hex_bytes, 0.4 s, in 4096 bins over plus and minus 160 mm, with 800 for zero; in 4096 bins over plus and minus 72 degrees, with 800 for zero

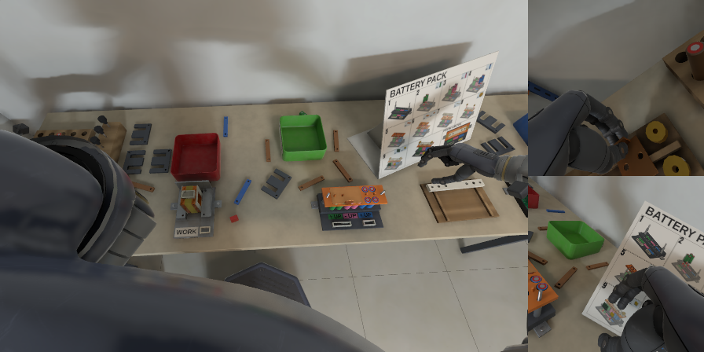R 468 564 313, -33 94 7, -47 -23 85, 40, tips 15 19 124, 23 74 125, 6 74 125, -10 40 66, -22 39 59. L -751 673 320, 0 100 0, 99 0 10, 0, tips 15 -39 124, 23 -54 125, 7 -51 125, -10 -40 63, -21 -39 57. Base. Head 22 62. Camera 1557, 0 88 47, 100 0 0

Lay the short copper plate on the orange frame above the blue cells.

80080080080080080093580080080080080080080080080080080080080080080081981F65B80080081CFFF8008008008008008008008008008018017DD8077F07E6800800800800800
